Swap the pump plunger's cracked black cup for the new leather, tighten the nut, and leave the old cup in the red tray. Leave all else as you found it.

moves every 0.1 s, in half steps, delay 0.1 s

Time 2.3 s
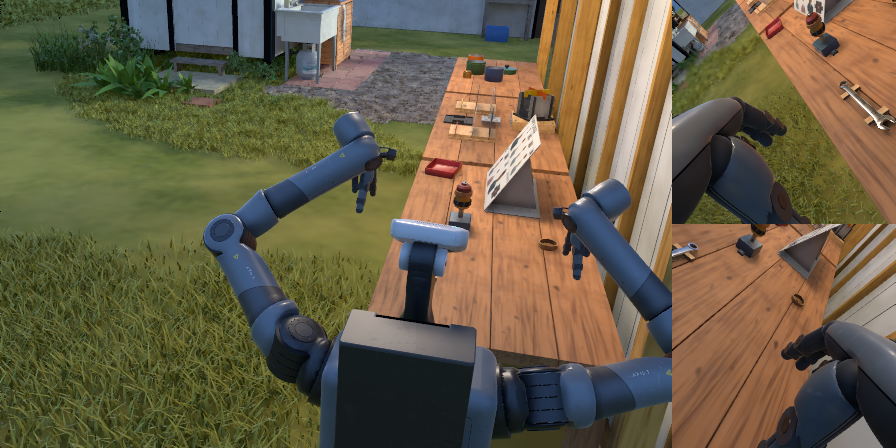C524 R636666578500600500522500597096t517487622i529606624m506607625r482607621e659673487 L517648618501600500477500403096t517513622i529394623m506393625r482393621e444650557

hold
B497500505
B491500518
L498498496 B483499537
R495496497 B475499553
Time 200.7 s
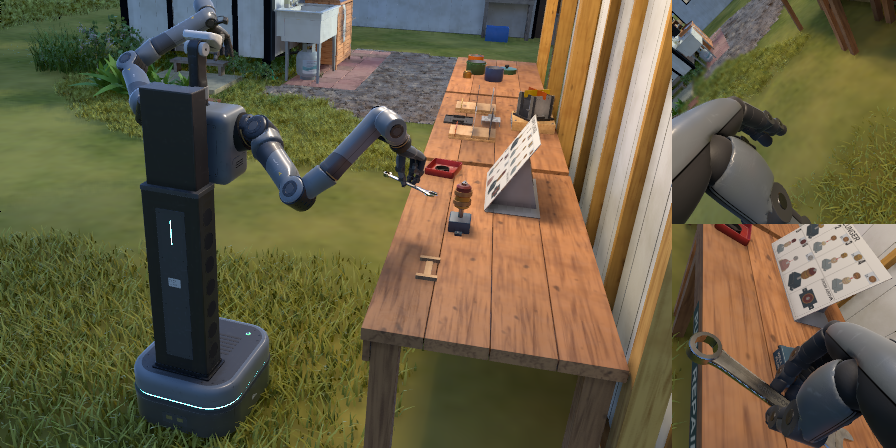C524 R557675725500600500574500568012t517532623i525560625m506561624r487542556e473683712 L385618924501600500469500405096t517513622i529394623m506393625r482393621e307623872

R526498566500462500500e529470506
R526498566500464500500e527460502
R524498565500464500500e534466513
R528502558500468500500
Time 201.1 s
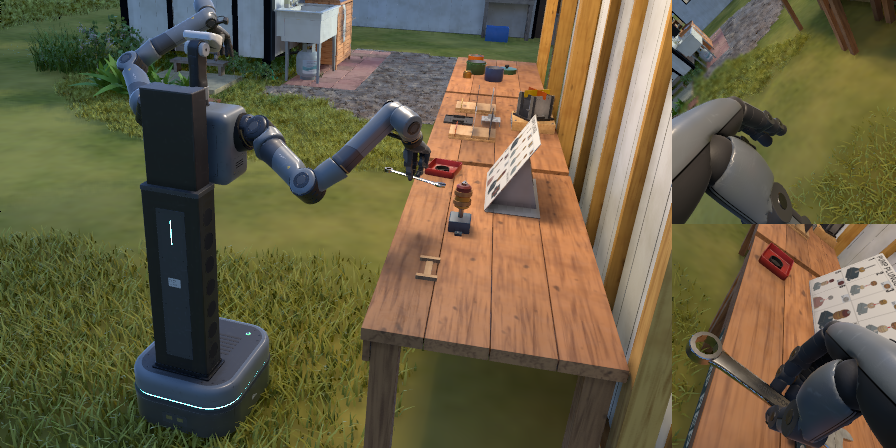C524 R563674741500600500548500587012t517532623i525560625m506561624r487542556e483675715 L385618924501600500469500405096t517513622i529394623m506393625r482393621e307623872

R536510542500476500500
R535514523500484500500
R527514509
R516508500
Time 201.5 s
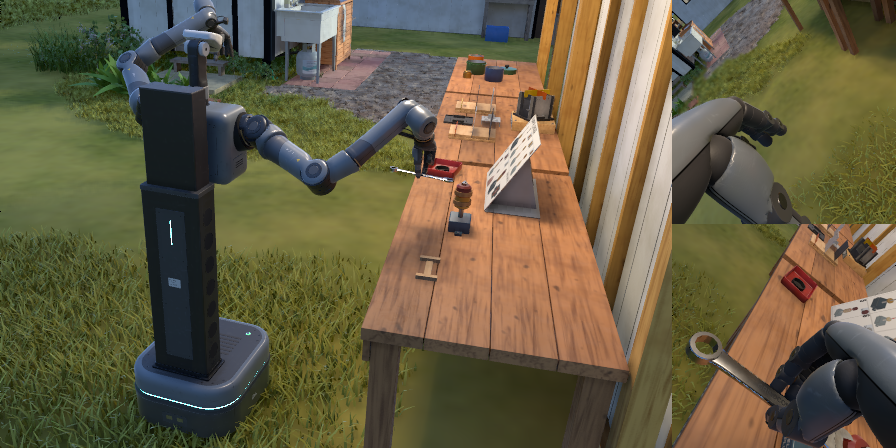C524 R570676749500600499534501594012t517532623i525560625m506561624r487542556e488671719 L385619924501600500469500405096t517513622i529394623m506393625r482393621e307623872

R505502499
hold
hold
hold
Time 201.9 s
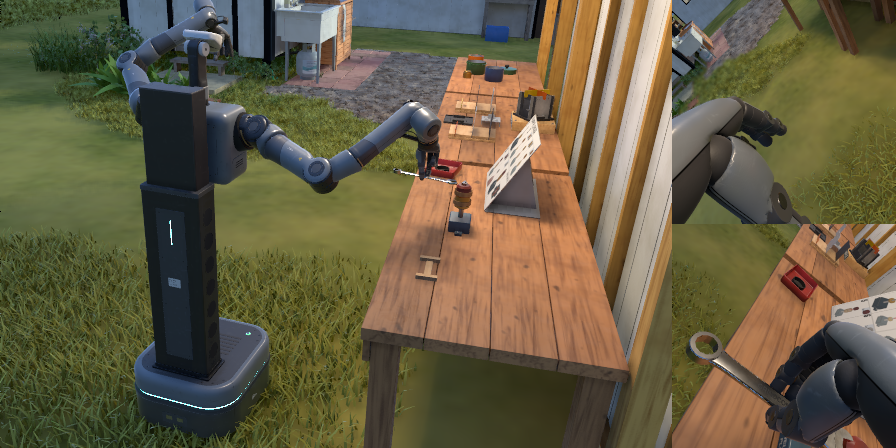C524 R572678749500600500533500594012t517532623i525560625m506561624r487542556e489671720 L385618924501600500469500405096t517513622i529394623m506393625r482393621e307623872

R507504500498504492500t503521493i499487495m500490495r500501500
R514510499496506484500m500489495
R514510499496504486500t503522492
R510506499499502495500
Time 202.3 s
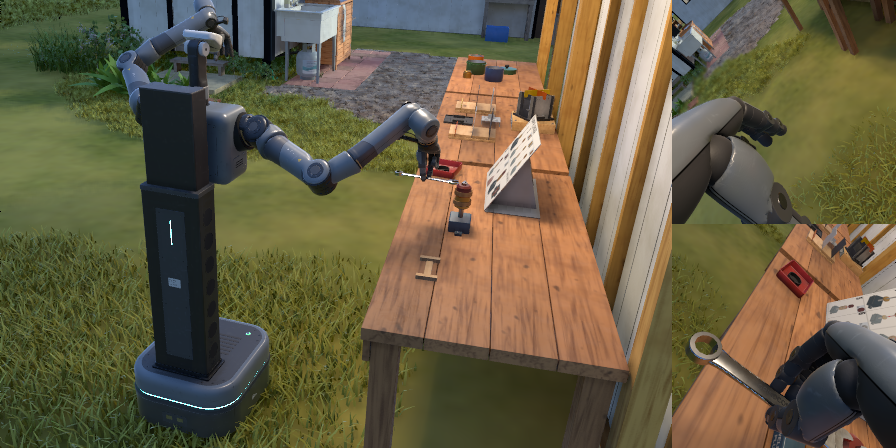C524 R574679749506600498536500593012t517532623i525560625m506561624r486543556e488673719 L385618924501600500469500405096t517513622i529394623m506393625r482393621e307623872

hold
hold
hold
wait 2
R502500501
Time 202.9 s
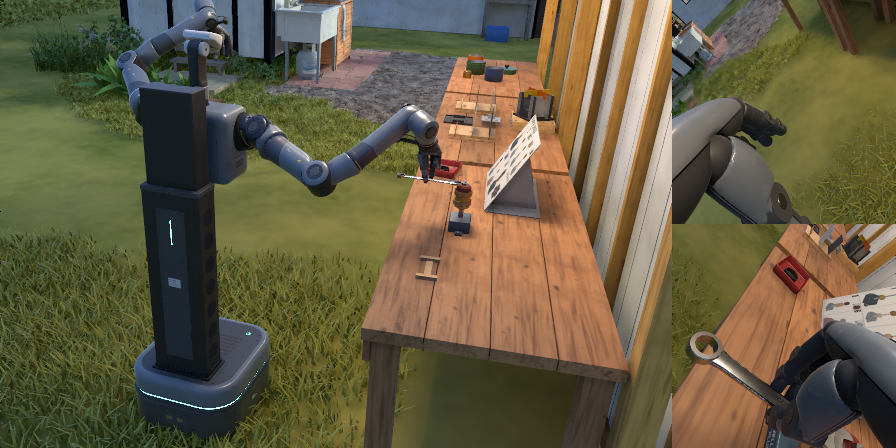C524 R575680749508600497536499593012t517532623i525560625m506561624r486543556e488673719 L385618924501600500469500405096t517513622i529394623m506393625r482393621e307623872

R504500500500498500500
R504498500
R503498499
R503498499
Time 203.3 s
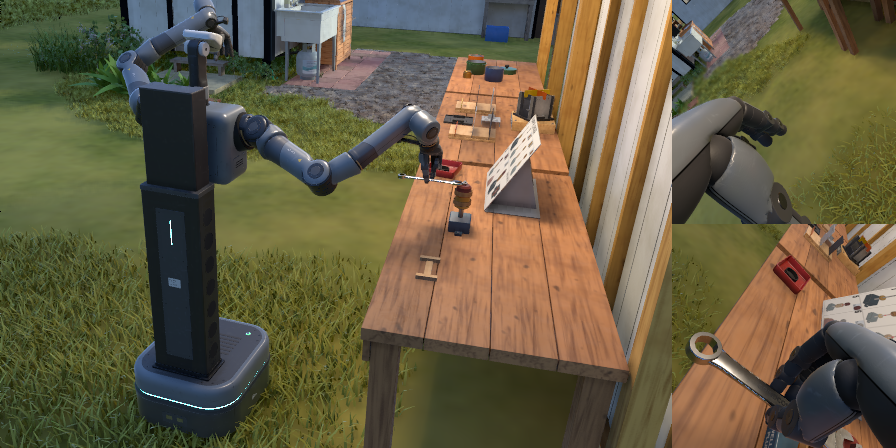C524 R576680749508600497536499593012t517532623i525560625m506561624r486543556e489673720 L385618924501600500469500405096t517513622i529394623m506393625r482393621e307623872

R504498500
R504498500
R504500500
R505500499
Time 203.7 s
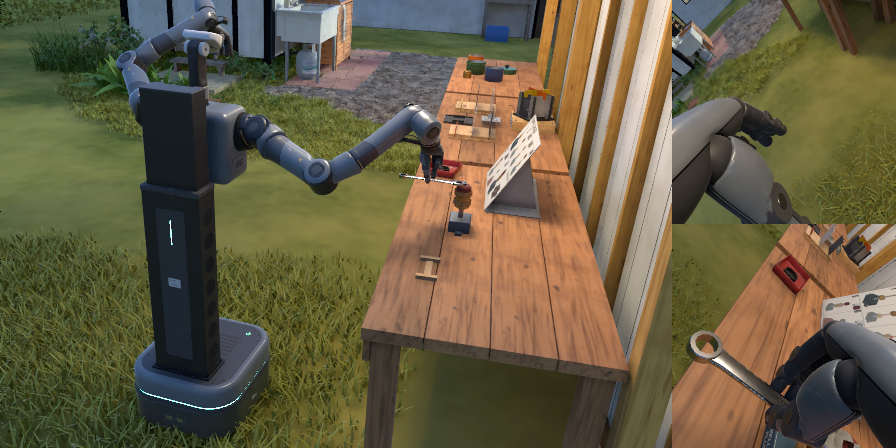C524 R577680749508600498536499593012t517532623i525560625m506560624r486543556e489672720 L385618924501600500469500405096t517513622i529394623m506393625r482393621e307623872

R508500498
R508498498
R508498498
R510498499
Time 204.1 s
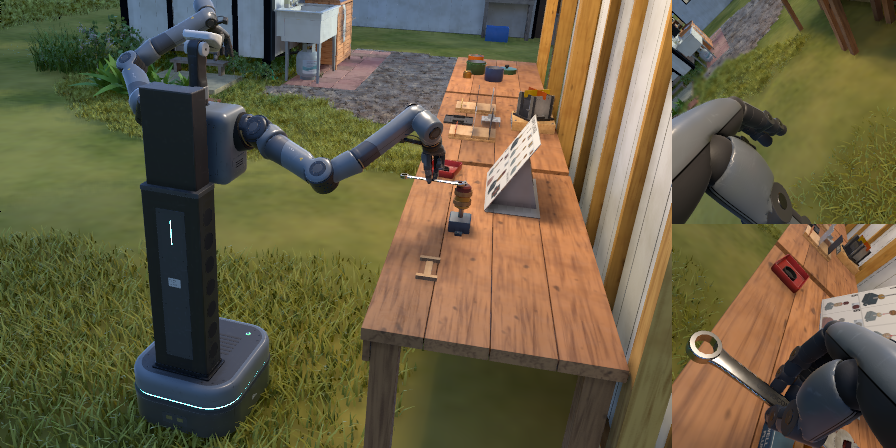C524 R578680749508600498536499593012t517532623i525560625m506560624r486543556e490671721 L385618924501600500469500405096t517513622i529394623m506393625r482393621e307623872

R510500499
R510500499
R510500499
R509498501
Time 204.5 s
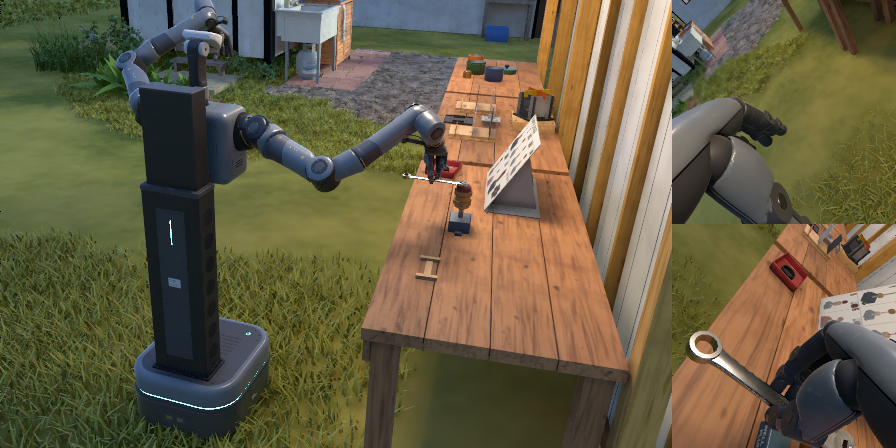C524 R580680749508600498536499593012t517531623i525560625m506560624r486543556e491670721 L385618924501600500469500405096t517513622i529394623m506393625r482393621e307623872

R500498500
hold
hold
R497498501
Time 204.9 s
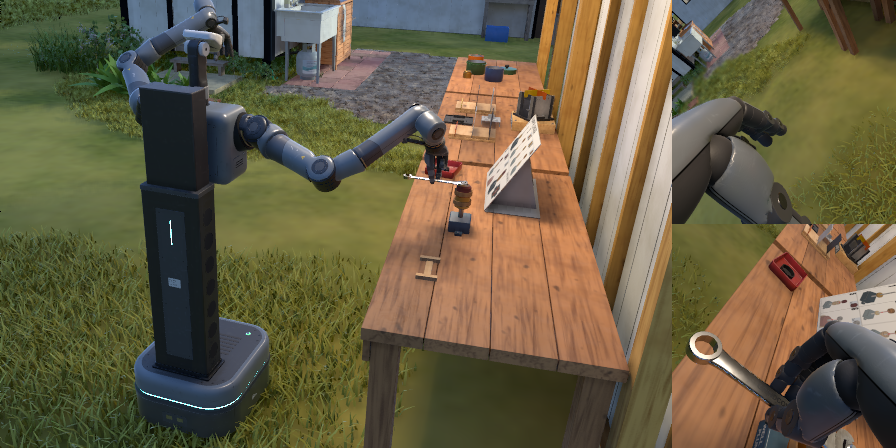C524 R581680749508600498536499593012t517531623i525560625m506560624r486543556e492670722 L385618924501600500469500405096t517513622i529394623m506393625r482393621e307623872

hold
hold
R500498507500506500500t504527489i499485494m500489495
R504498514500512500500t505536483i498481492m500484492
R505498519500516500500t506537482i498480491
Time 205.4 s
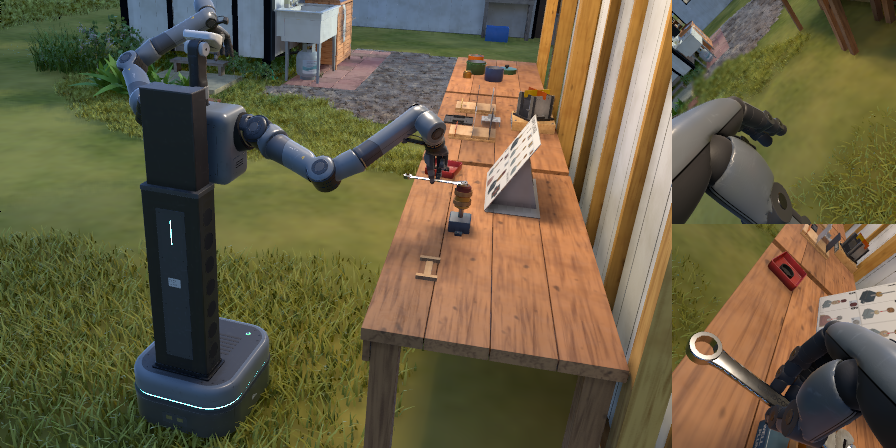C524 R581680749508600497537499593012t517531623i525560625m506560624r486543556e491670722 L385618924501600500469500405096t517513622i529394623m506393625r482393621e307623872

R507498523500518500500t506538481i498479491m500483491
R508500521497516501500
R507498516498512499500
R504498509500506500500
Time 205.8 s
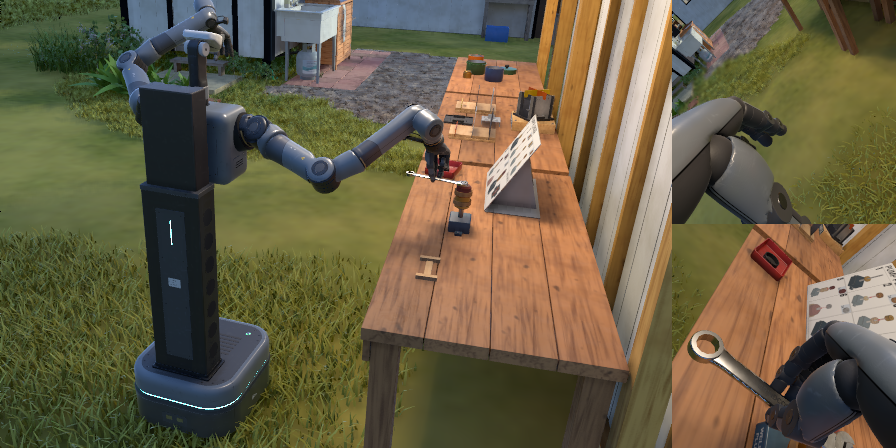C524 R582680753507600496549500587011t517532623i525559625m506559624r486543556e491671722 L385618924501600500469500405096t517513622i529394623m506393625r482393621e307623872

hold
hold
R504498509500508500500
R509498517501518498500
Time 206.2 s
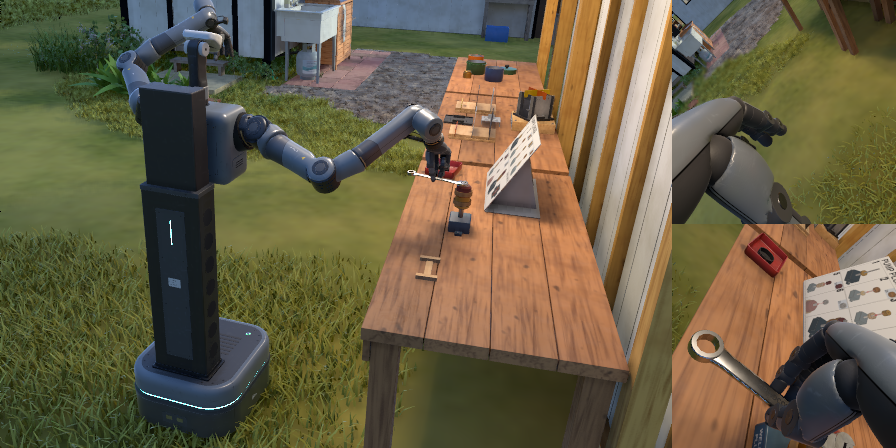C524 R583680754507600496551500586011t517532623i525559625m506559624r486543556e492671722 L385618924501600500469500405096t517513622i529394623m506393625r482393621e307623872

R513498522501524498500
R518500525500528500500
R520498526498532499500
R521498524499532497500
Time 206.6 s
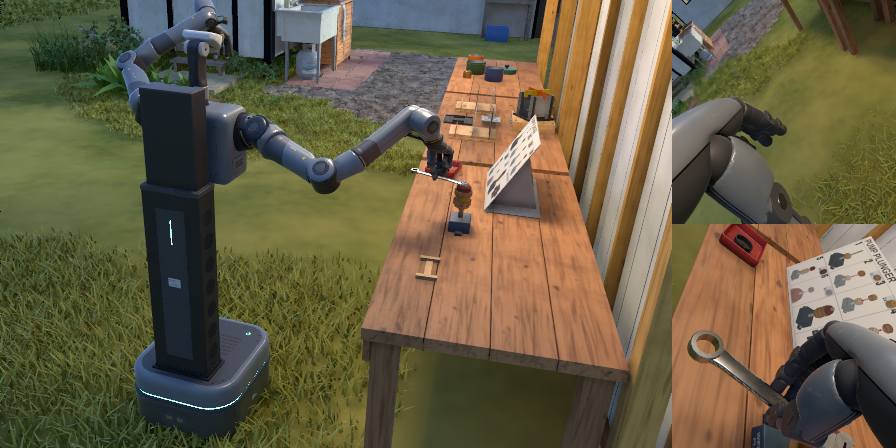C524 R586680757506600495565500576011t517531623i525559625m506559624r486543556e492672722 L385618924501600500469500405096t517513622i529394623m506393625r482393621e307623872

R519498518501526498500
R515500514500518500500m500485492
R510500511
hold
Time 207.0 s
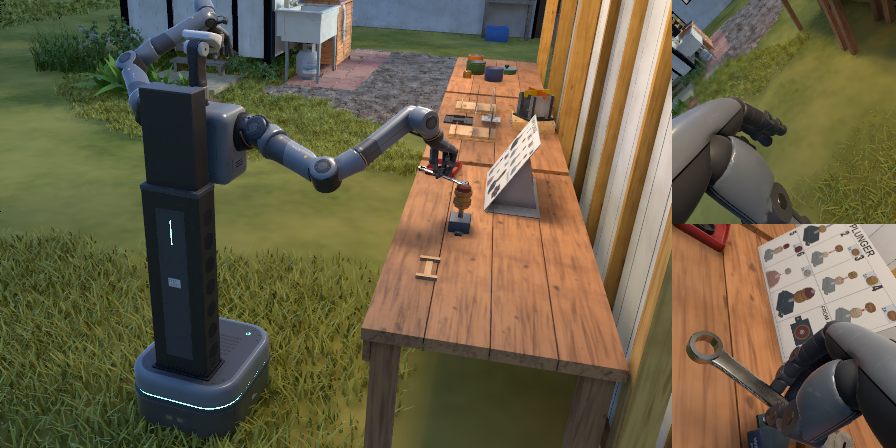C524 R589680760505600493579501561011t517531623i525559624m506559624r486543556e493671724 L385618924501600500469500405096t517513622i529394623m506393625r482393621e307623872

R504498505501500498500
hold
hold
R509498508500506500500
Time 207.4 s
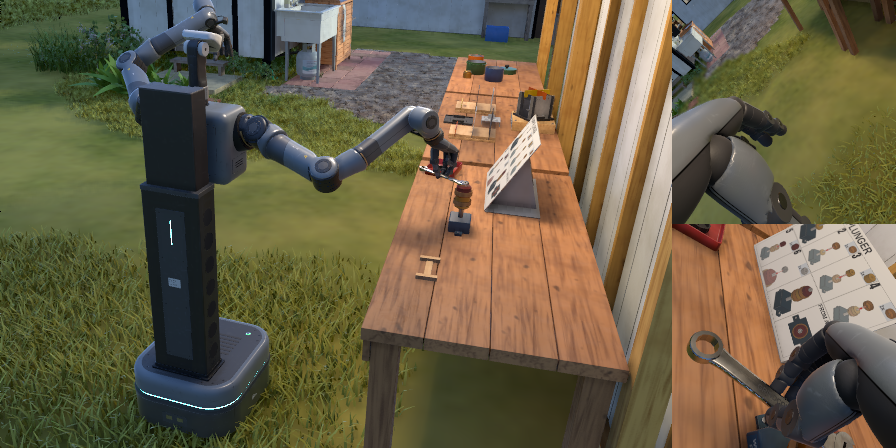C524 R589680761505600493580500560011t517531623i525559624m506559624r486543556e493671724 L384618924501600500469500405096t517513622i529394623m506393625r482393621e307623872

R516500512499514502500
R521500515499520502500e510480506
R527500518498524499500e513482510
R529500517498528499500e515482514
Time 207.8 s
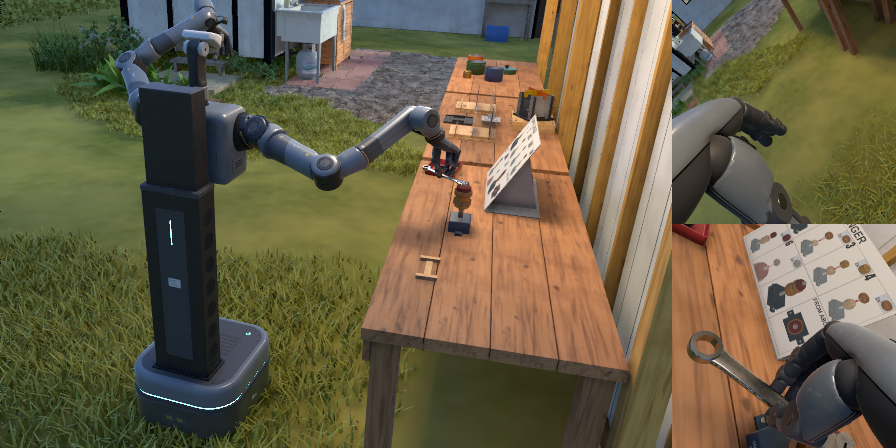C524 R592680762503600493585502552011t517531623i525558624m506559624r486543556e494669725 L384618924501600500469500405096t517513622i529394623m506393625r482393621e307623872

R533500515499528502500
R534500513499526502500
R535500511500526500500i498481492m500487494
R536500510500528500500
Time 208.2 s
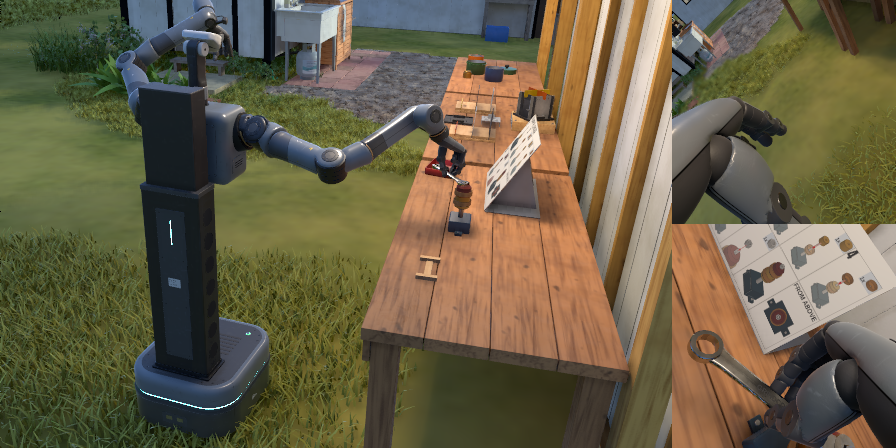C524 R597680764500600491594503534011t517530624i524558624m506557623r486543556e498665728 L384618924501600500469500405096t517513622i529394623m506393625r482393621e307623872

R534500509500526500500
R529500506500522500500
R521500503500516500500
R514500504
